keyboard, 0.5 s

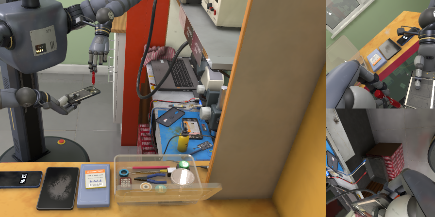R -277 799 1239, 67 -15 73, 23 97 -1, 2, tips 15 36 124, 20 53 125, 4 53 125, -12 50 121, -27 49 109. L -217 677 1284, -4 99 -13, 3 14 99, 0, tips 15 -39 124, 24 -54 126, 6 -54 125, -10 -43 56, -22 -42 51. Camera 1711, 6 55 83, 99 -10 0

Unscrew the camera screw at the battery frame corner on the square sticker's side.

R> x2 middle -1 1 1 ring 1 -1 0 L> d1 s1 k1 e42 l3
